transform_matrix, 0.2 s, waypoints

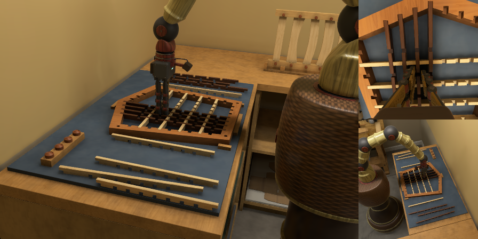R 597 11 47, 0 1 -100, 7 -100 0, 16. Base. Camera 181 1062 537, 29 -86 -42, -94 -34 4
matrix: 0.998 0.068 0.002 0.597 0.068 -0.998 0.005 0.011 0.002 -0.005 -1.000 0.047; gripper: 0.016
base: 0.000 0.000 0.000

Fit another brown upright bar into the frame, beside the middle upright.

matrix: 0.998 0.068 0.002 0.598 0.068 -0.998 0.005 0.011 0.003 -0.005 -1.000 0.047; gripper: 0.019
